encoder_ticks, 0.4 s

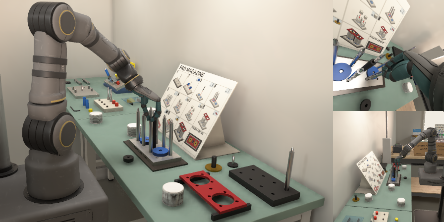R joints -43 0 -4 120 -43 59 100, 401 147 995, 0 0 -100, 79 -61 1, 0, tips 12 33 104, 20 46 105, 6 46 105. Torso joints 525. Base. Camera -48 -817 1340, 45 85 -29, 89 -46 3
1559,2048,2003,3411,1553,2719,3181,0,12,33,104,20,46,105,6,46,105,525,0,0,2048

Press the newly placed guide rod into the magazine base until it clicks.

1560,2046,2003,3406,1557,2724,3174,0,13,41,102,19,41,104,5,41,103,525,0,0,2048
